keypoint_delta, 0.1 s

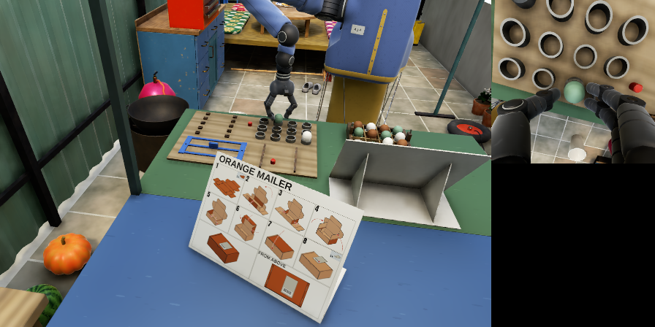R 183 723 1402, 0 100 0, -100 0 -8, 44, tips 0 -34 177, 15 32 178, -15 32 178. Base. Camera 1604, 2 59 81, 100 -3 0

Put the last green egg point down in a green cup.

R500499500495501499504501500t500502500i500497500m500498500 B500500500
